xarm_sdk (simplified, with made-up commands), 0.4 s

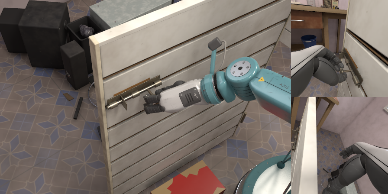R 509 -251 931, 0 0 -100, 100 0 0, 96, tips 15 -12 123, 21 106 124, 4 106 125. L 559 -37 762, 51 -49 -70, -70 -72 0, 14, tips 16 -34 123, 21 -62 124, 4 -64 124. Camera 546 456 1397, 4 -61 -79, -99 -12 4
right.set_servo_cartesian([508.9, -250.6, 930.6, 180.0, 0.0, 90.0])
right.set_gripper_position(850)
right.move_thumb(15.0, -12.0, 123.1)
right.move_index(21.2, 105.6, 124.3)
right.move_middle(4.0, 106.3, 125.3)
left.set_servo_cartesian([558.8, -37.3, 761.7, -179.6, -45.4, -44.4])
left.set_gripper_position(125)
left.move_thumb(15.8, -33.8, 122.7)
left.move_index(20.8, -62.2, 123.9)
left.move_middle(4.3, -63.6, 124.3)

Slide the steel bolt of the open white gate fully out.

right.set_servo_cartesian([508.8, -250.7, 930.3, 180.0, 0.0, 90.0])
left.set_servo_cartesian([564.8, -42.8, 754.6, -179.7, -45.2, -44.3])
left.set_gripper_position(0)
left.move_thumb(17.2, -53.2, 116.4)
left.move_index(19.9, -48.6, 120.5)
left.move_middle(4.3, -54.2, 121.9)
